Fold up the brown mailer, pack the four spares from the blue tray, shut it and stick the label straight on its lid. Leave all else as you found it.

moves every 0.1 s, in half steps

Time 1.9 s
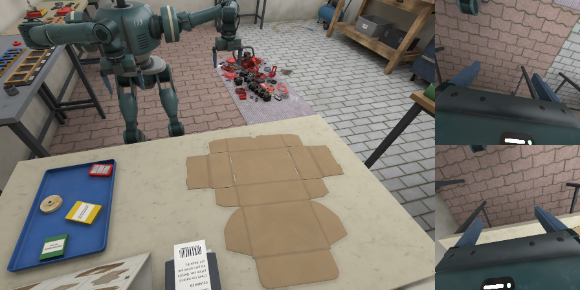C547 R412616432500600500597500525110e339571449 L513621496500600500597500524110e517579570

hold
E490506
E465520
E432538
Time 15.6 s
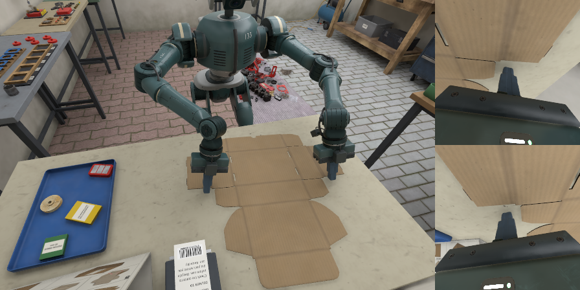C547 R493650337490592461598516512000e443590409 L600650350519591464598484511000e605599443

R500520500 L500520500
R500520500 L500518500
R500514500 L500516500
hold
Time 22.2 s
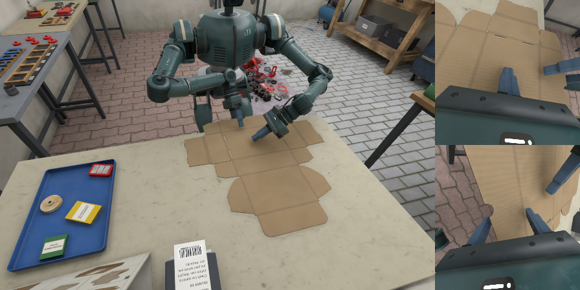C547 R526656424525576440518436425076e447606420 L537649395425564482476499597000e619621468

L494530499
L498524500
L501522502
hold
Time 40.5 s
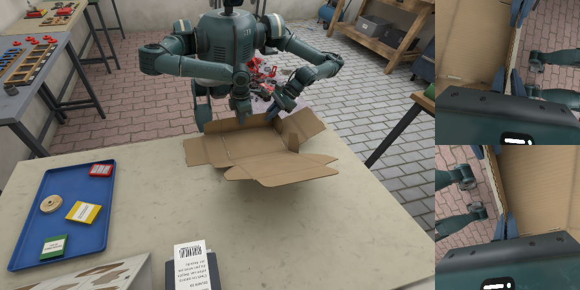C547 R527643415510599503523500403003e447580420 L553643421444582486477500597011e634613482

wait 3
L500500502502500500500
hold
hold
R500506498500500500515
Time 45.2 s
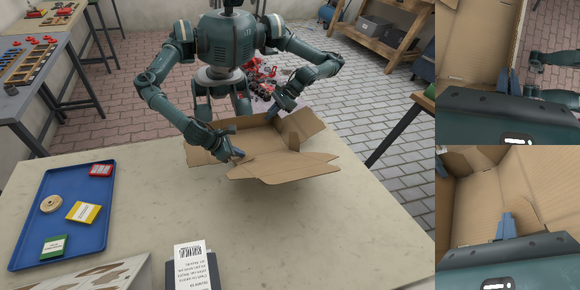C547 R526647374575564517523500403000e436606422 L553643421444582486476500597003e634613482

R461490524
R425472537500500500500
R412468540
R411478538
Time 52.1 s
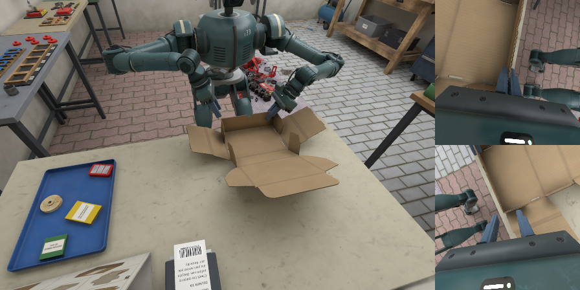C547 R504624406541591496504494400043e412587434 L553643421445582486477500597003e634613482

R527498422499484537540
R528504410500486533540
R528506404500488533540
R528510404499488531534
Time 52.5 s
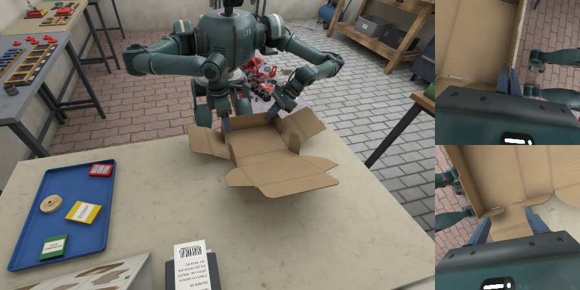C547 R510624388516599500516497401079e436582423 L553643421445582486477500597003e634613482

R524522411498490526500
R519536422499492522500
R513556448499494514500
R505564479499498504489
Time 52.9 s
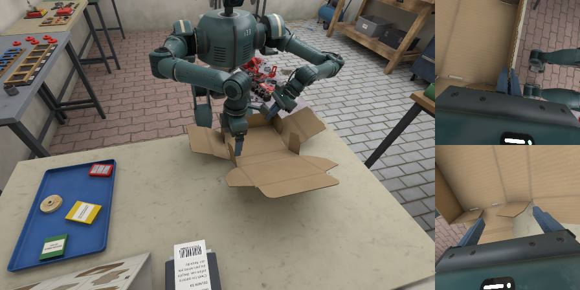C547 R515631372500600501523501403104e457583419 L553643421445582486477500597003e634613482

R495536511
R490500535498500500474
R489484547e457482506 L498508501
R488486549
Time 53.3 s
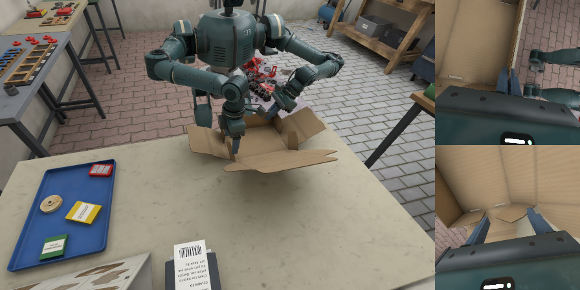C547 R513634378500600499523499403076e450583419 L553643421445582487477500597003e634613482

R488496551
R490502551
R490512549502500499500
R489516545
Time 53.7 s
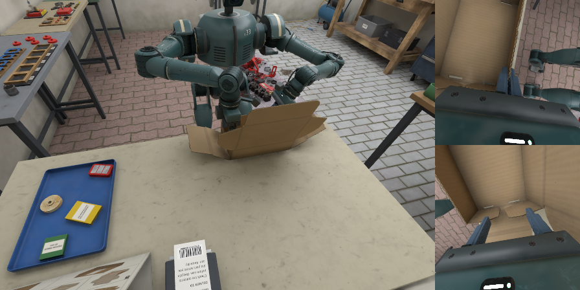C547 R511634389500600499523499403076e442583421 L553643421445582487477501597003e634613482

R493518529
R497514512
R499514506
hold
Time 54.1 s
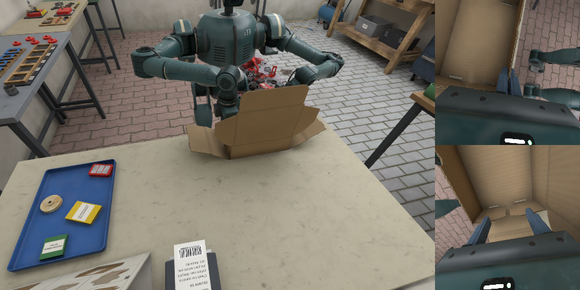C547 R510635393500600499523499403075e440583421 L553643421445582487477501597003e634613482

hold
R500514502 L499508498501498502515
hold
hold
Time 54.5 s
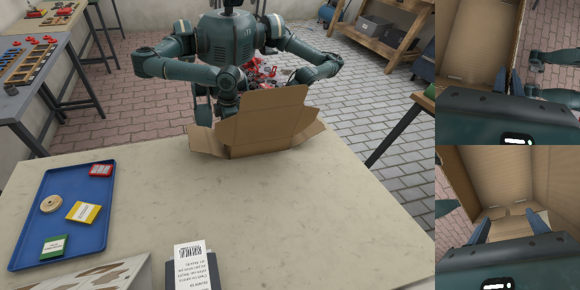C547 R510635393500600500523500403076e440583421 L553644421444582487477500597015e634614482

hold
L506494501
L527464507
L549434512499502498482
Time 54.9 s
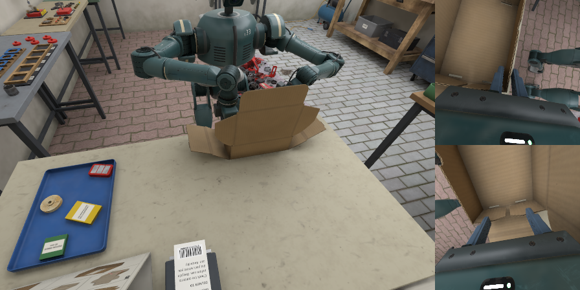C547 R510635393500600500523500403076e440583421 L555641422444582487477500597018e635612483

L553440517487510493500
L548462524472520487500
L546482530463528483500
L542492529460532480500
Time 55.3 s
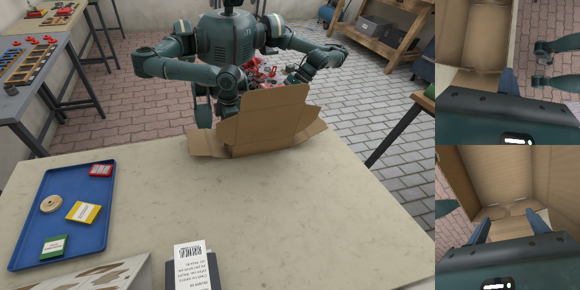C547 R510635393500600500523500403076e440583421 L565631426448583480487515598000e641607493

L539500526458532479500e527482568
L541506526458534479500
L555522526458534479500
L572538524457532481500
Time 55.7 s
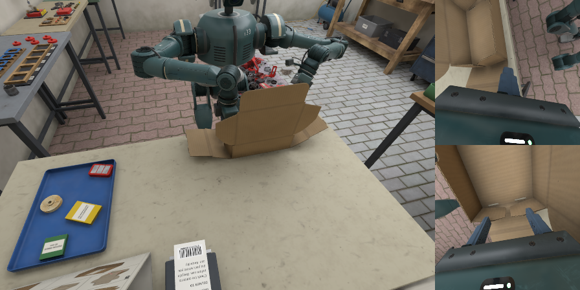C547 R510635393501600500523500403076e440583421 L576633433455581464519549585000e647604510

L583548522457532481500
L586554519458534479500
L583554516458534479500
L579550507458534479500
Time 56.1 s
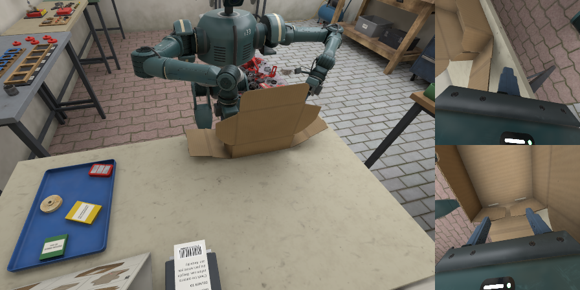C547 R510635393501600500523500403076e440583421 L594644438455574449545568558000e647596534

L566538481456534479500
L551524459458532479500
L529512449475520486500
L513506448
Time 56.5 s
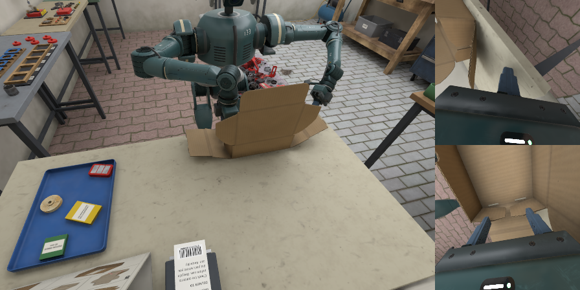C547 R510635393500600500523500403076e440583421 L605649431453564440563572528000e647597535

L505502448
L500502449
L483502453
L463494458500500498500
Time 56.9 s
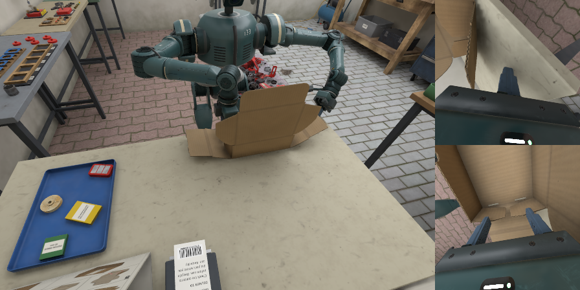C547 R510635393500600500523500403076e440583421 L605650420453564440564572527000e648604525

L459464474506504491500
L464432485514510485500e500492451
L464422489524514477500
L454426487530518470510
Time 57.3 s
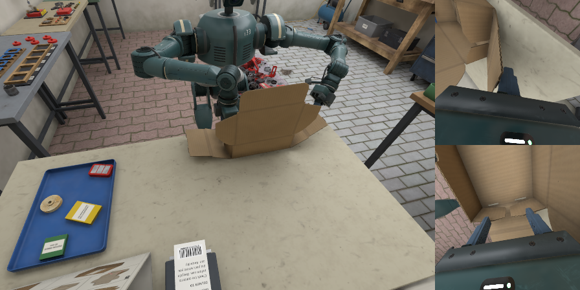C547 R510635393500600500523500403076e440583421 L596638416457575450573562529000e647604513

L447438483533520465500
L443452480536522461536
L449466473539524460500
L454480468538524462540
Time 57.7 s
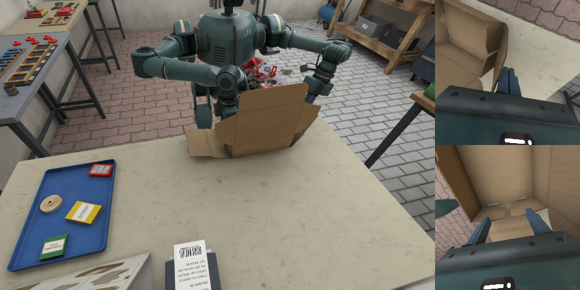C547 R510635393500600500523500403076e440583421 L585626412474594478591531528006e638598483

L450494469532520469540
L443504472525514473538
L444516478513508479500
L448526483506504485500
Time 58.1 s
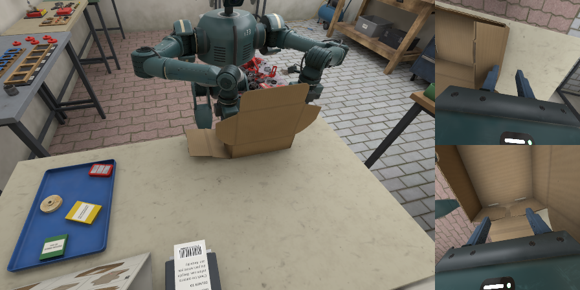C547 R510635393500600500523500403076e440583421 L573626406494600498597507521041e621592463

L449532488502500490500
L448534487499500494510
L461544492501500496500
L477554494500500498495
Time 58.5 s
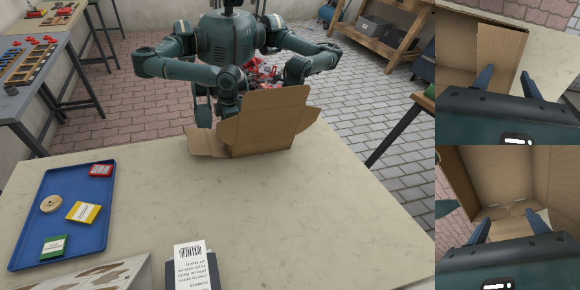C547 R510635393501600500523500403076e440583421 L564633404500600500598500521059e614594458

L490558498
L500556500500500500475
L508560502
L508562502501502502460
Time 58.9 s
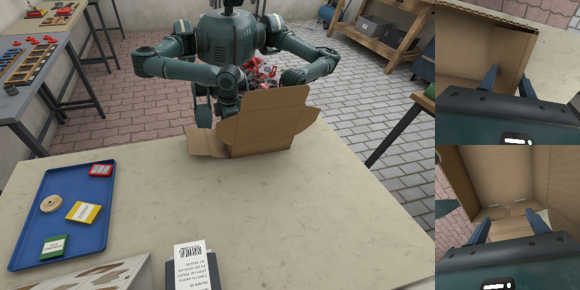C547 R510635393500600500523500403076e440583421 L564644404501600500598499522038e614599458

L506542501501502502462
L502518500
L504512501
L504510501
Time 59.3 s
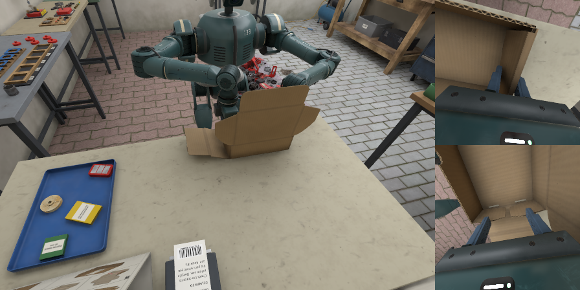C547 R510635393500600500523500403076e440583421 L565647404499600499598501521025e616601459

L506506501
L508504502
L510500502
L512498503
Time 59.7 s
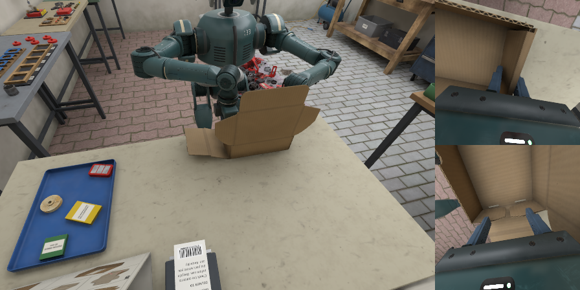C547 R510635393500600500523499403075e440583421 L566647404497600499598503521022e617601460

hold
hold
hold
hold
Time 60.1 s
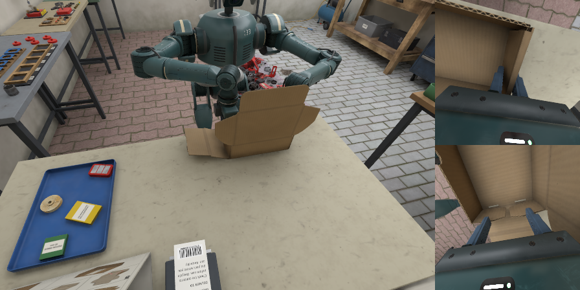C547 R510635393500600499523499403076e440583421 L567646404498600499598502521017e617601460

L506498501
L504494501
L500492500
L498488500
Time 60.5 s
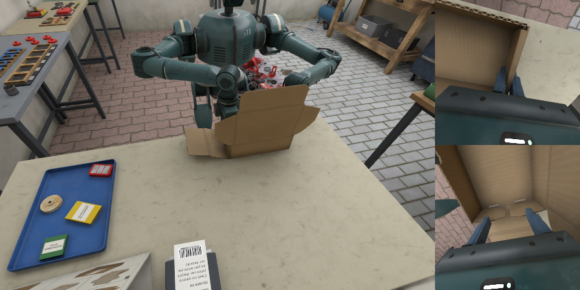C547 R510635393500600499523499403075e440583421 L567645405500600500598500521009e617600460

hold
hold
hold
L500508498499500504506
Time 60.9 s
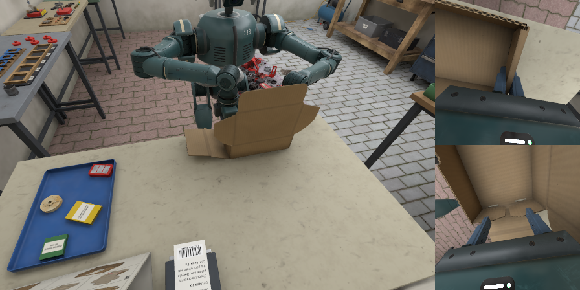C547 R510635393500600499523499403075e440583421 L567645405502600500598498521009e616599459

L500520498
L499526498
L498528500500500500506
L498538500
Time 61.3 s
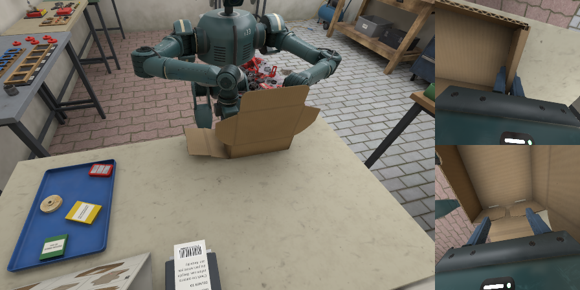C547 R510635393500600499523499403076e440583421 L567647405500600499598500521010e617601460

L498542500
L498534500
L498526501502500500506
hold
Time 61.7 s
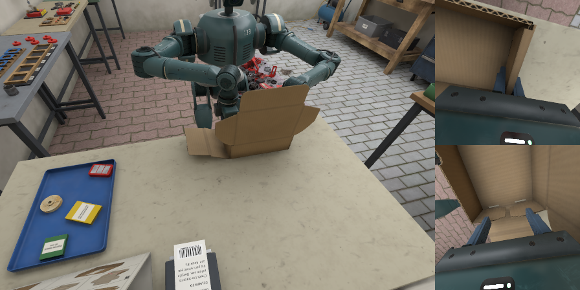C547 R510635393500600500523500403075e440583421 L567650404500600499598500521010e617602460

hold
R486486515498496500460 L498518501
R473462535493490496460
R464464547482476491460
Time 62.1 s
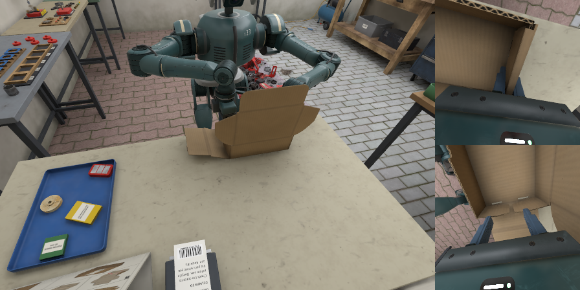C547 R507631397502600497526497404061e435582423 L567651404500600499598500521010e617603460

R458488556474464488460
R454504561471458485460
R452508560471458483460
R448514551471458485466
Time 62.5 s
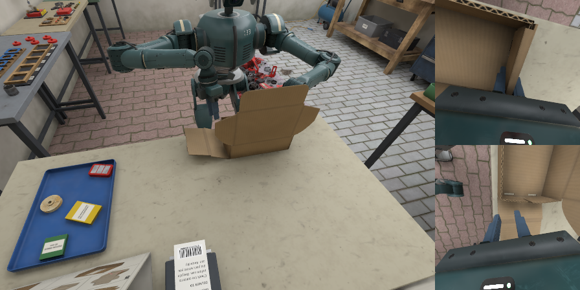C547 R497630410516596478551473418025e414584433 L567651404500600499598500521010e617603460

R443522540471458485500
R434534519473458485500
R426544499473460485500
R423550487473462485500
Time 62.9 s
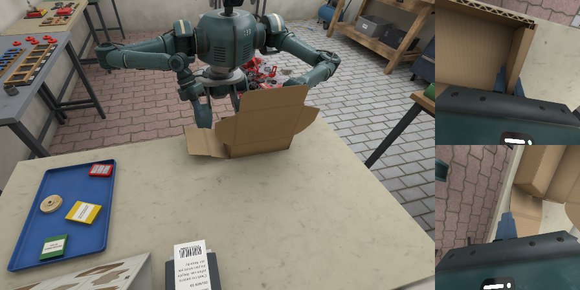C547 R485635414534588467566453442000e392593457 L567651404500600499598500521010e617603460

R424550484472462487500
R429544481474462488500
R437540481474464488500
R452532470474466488500
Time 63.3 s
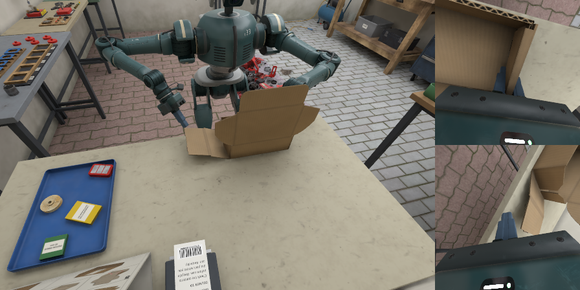C547 R468646411555575462572435477000e383595482 L567651404500600499598500521010e617603460

R470522456474464488500
R484514447478470490500
R501506447485484494500
R514502450
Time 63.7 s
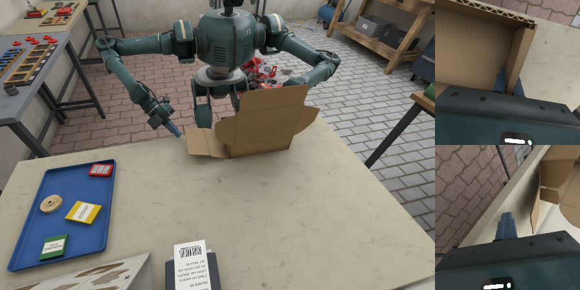C547 R464650400568564464569428501000e383596479 L567651404500600499598500521010e617603460

R518502451
R523502456
R541502469
R552488482501498504500e516496452
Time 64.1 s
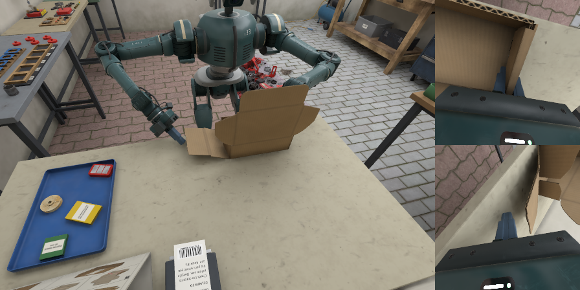C547 R468650392568564464569428502000e387597468 L567651404500600499598500521010e617603460

R545454494505494514500e514488460
R536426503509490523500e518478459
R541422508512484534500e533470440
R551430508516480543510e551456416
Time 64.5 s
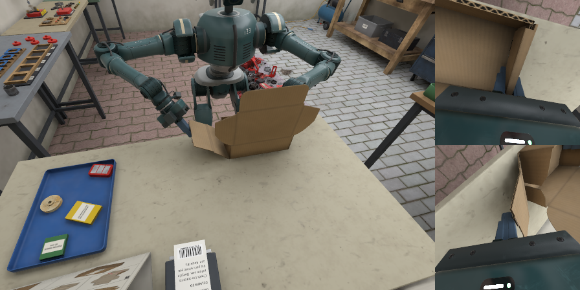C547 R479637392559576473580440504000e392592457 L567651404500600499598500521010e617602460

R558442506517480547500
R560454500519478550536
R557470493519476550500
R558484491517478547534
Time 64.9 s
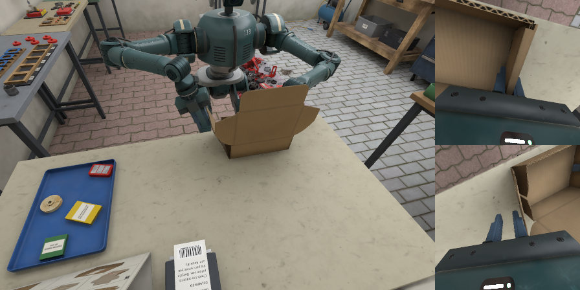C547 R492626392530595492595471512027e412580436 L567651404500600499598500521010e617602460

R562498492515482541500
R563508497511488531500
R557520504503494521500
R551528508499498514500e562490480
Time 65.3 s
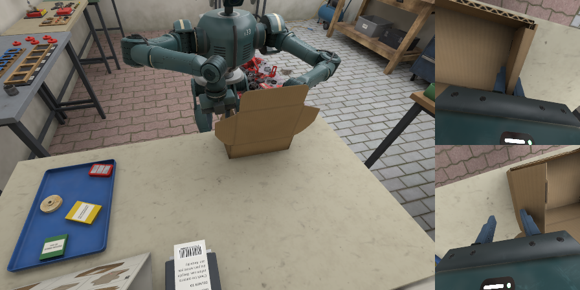C547 R504627391506600501598494520052e434575425 L567651404500600499598500522010e617602460

R550534508498500510500
R545538509499500506508
R534548506
R520556503500500500500
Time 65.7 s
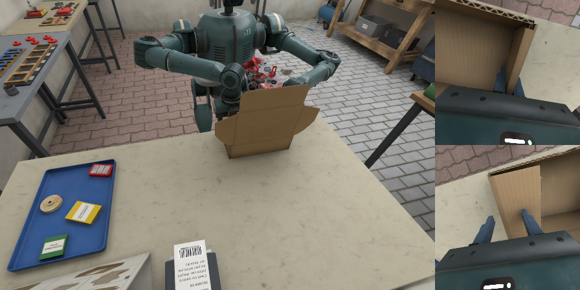C547 R513634393500600500598500521059e444576422 L567651404500600499598500522010e617602460

R506560501500500500495
R496558499500500500475
R488556497
R484548496500500500460
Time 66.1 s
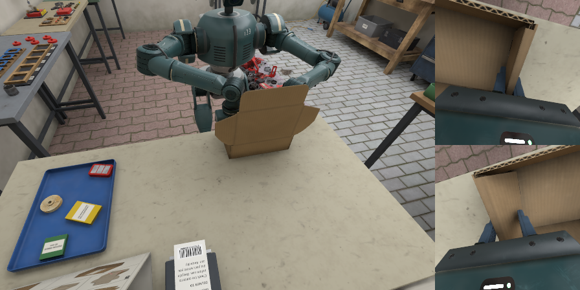C547 R513646393500600500598500520038e444581420 L567651404500600499598500522010e617602460

R486526497500500500462
R492506498
R490502498
R490498498
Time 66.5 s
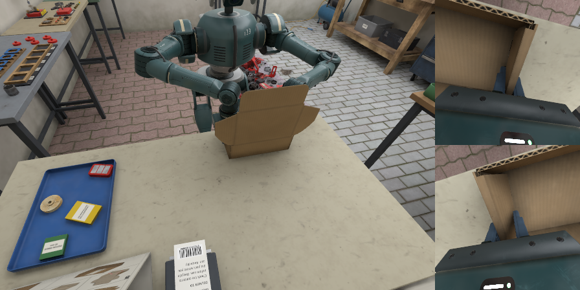C547 R512648393502600500598498521024e442582421 L567651404500600499598500521010e617602460

R490496498
R490496498
R490494498
R494494499
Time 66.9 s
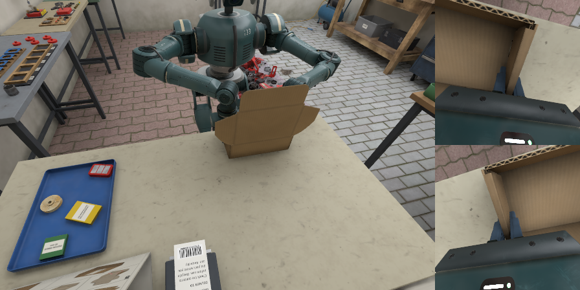C547 R510647393501600500598499521009e441582421 L567651404500600499598501521010e617602460

hold
hold
hold
R500506498500500498506 L501510502502500499513
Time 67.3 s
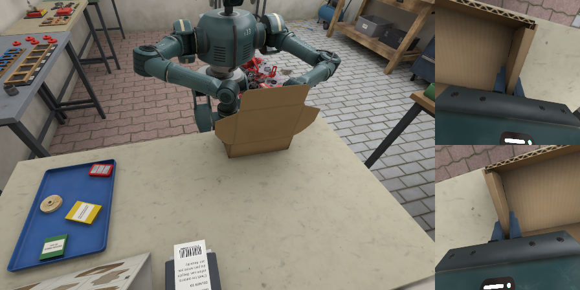C547 R510647393499600500598501521009e441581421 L567651404499600499598501521010e617602460

R500514498
R500520500 L502506500
R500524500 L500490498
R500530502500500500506 L500454498
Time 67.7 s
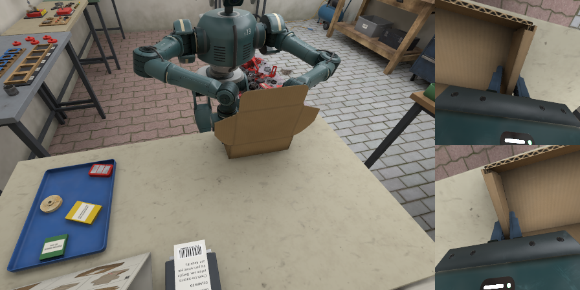C547 R510649392500600499598500521010e441582421 L567650405500600500598500521023e617602460

R498534501 L500420498
R498528501 L500402498
R498524501 L500408498e495442497
Re504500499 L500442500
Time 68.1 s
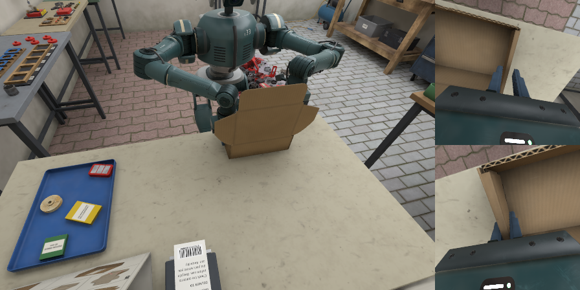C547 R510651392501600499598499521010e441584421 L567630405500600500598500521023e616592459

L500480500
hold
hold
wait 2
R498516501501500502490 L500504498500500500478
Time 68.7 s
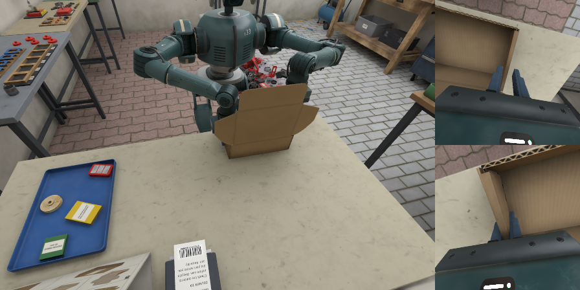C547 R510651392501600499598499521009e441583421 L567629405500600500598500521023e616590459

R498516501501500502513 L499508498
R498514501 L499510498
R498508501 L499510498
R502494500 L500516500
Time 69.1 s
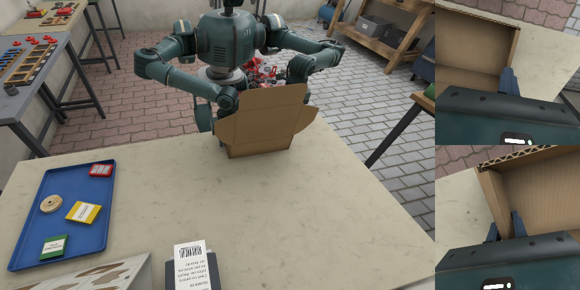C547 R510652392500600500598500521022e441583421 L567631404500600500598500521000e616591459

R502486500 L500526502
R500454500 L500526500
R500420500 L500522500
R500404500 L502530500
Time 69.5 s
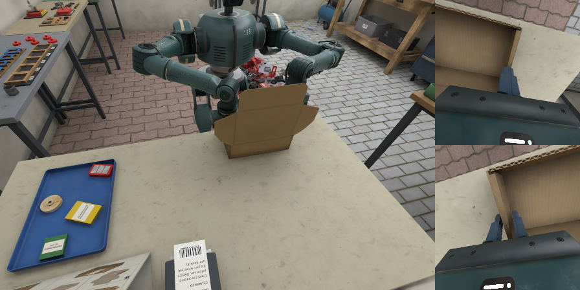C547 R510642393500600499598500521022e441579422 L567633404500600499598500521000e616592459

R500410498502500500478 L502534500
R500448498 L502528500
R503490497 L502520500
R503508497 L502518500
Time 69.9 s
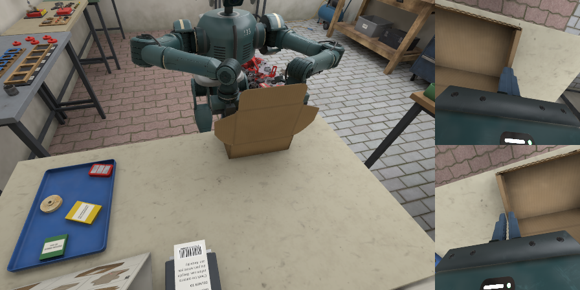C547 R510630393500600500598500521002e441574423 L567633404500600499598500521000e616592459

R502512499
R500520498
R500528498 L502518500
R500526498
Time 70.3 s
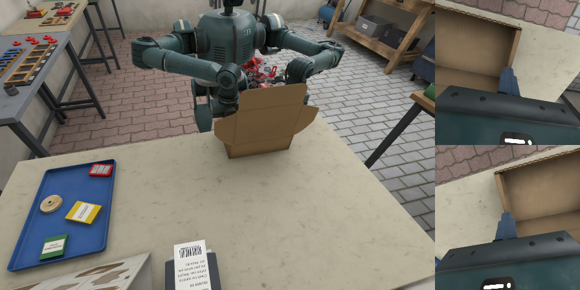C547 R510633393500600500598500521000e441576422 L567633404500600499598500521000e616592459

R500524500
R498530500
R498536500
hold
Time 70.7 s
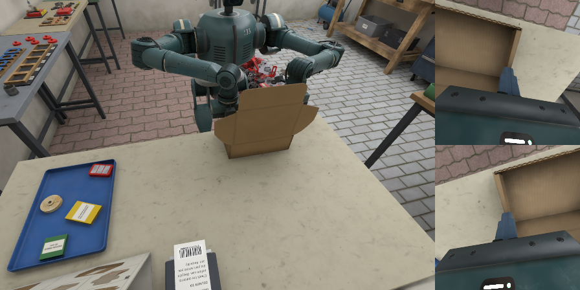C547 R510634393501600499598500521000e441576422 L567633404500600499598500521000e616592459

R498536500
hold
hold
R494498499e497490503 L507480506
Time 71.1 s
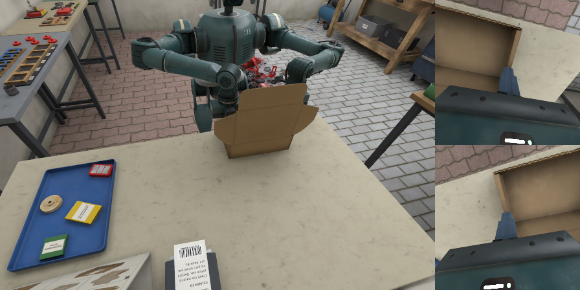C547 R510634393500600499598500521000e441576422 L567633404500600499598500521000e616592459

R486464499502502500540e489474510 L517446514
R453440499498506500540 L538436532498492500500e536464531
R416440498496510501540 L556456549494484501500e559474553
R394466495496512501540 L568482558492480500500
